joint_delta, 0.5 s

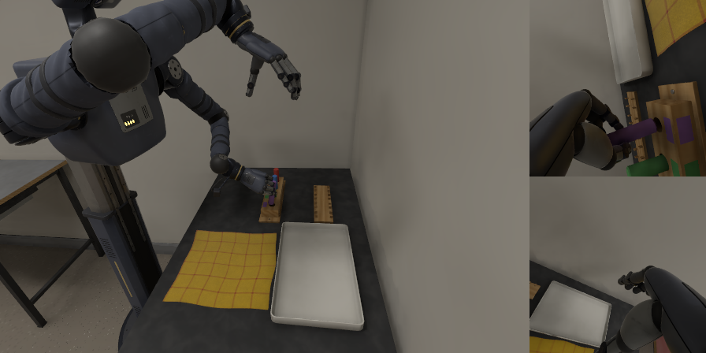R joints 108 10 -79 96 -108 99 -97, 506 54 524, 0 0 -100, 100 0 0, 96, tips 15 -12 123, 21 106 124, 4 106 125, -13 107 122, -28 104 102. L joints 10 47 -65 119 -34 -74 29, 423 244 105, 45 65 -62, -83 56 -1, 9, tips 15 -29 125, 16 -61 126, 7 -45 63, -10 -43 56, -22 -42 52. Torso joints 823. Camera 714 -588 685, -31 81 -50, 95 32 -7

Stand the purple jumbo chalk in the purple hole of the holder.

R500501500501500500500500 L489466480442418491507491t501491498i502510497m500500500r500501500l501500499
